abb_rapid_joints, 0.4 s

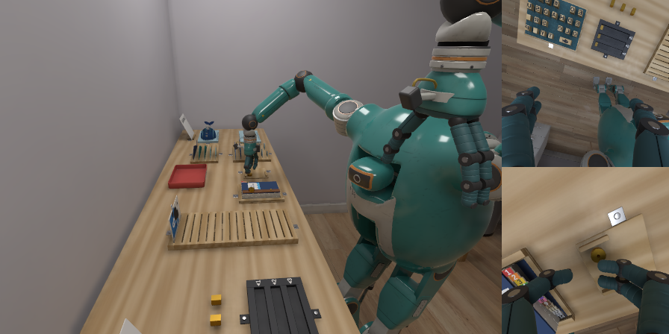R joints 73 114 -95 105 -75 55 -51, 303 -562 40, -1 1 -100, -61 -79 0, 32, tips 0 -25 130, 12 24 131, -12 24 130. L joints 12 140 27 104 -36 95 -57, 328 292 407, 0 0 -100, 0 -100 0, 126, tips 0 75 145, 12 -74 147, -12 -74 147. Torso joints 463. Base. Camera 707 560 580, -31 -86 -40, -94 34 0
T_ROB_R: MoveAbsJ [73.4,113.6,-94.6,104.9,-74.9,55.0,-50.5], vmax, fine, tool0;
T_ROB_R: g_MoveTo 31.6;
T_ROB_R: Set_thumb [0.0,-25.1,129.7];
T_ROB_R: Set_index [11.5,23.7,130.6];
T_ROB_R: Set_middle [-11.5,23.6,130.3];
T_ROB_L: MoveAbsJ [12.3,140.2,27.1,103.7,-36.1,94.7,-56.9], vmax, fine, tool0;
T_ROB_L: g_MoveTo 126.1;
T_ROB_L: Set_thumb [0.0,75.1,145.4];
T_ROB_L: Set_index [11.5,-74.1,146.5];
T_ROB_L: Set_middle [-11.5,-74.1,146.5];
Set_torso [463.3];
Set_base [0.0,0.0,0.0];

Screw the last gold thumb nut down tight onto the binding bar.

T_ROB_R: MoveAbsJ [71.2,112.5,-96.5,100.8,-72.7,52.1,-64.0], vmax, fine, tool0;
T_ROB_R: Set_thumb [0.0,-25.0,129.8];
T_ROB_R: Set_index [11.5,23.6,130.7];
T_ROB_R: Set_middle [-11.5,23.7,130.3];
Set_base [0.0,-0.2,0.0];
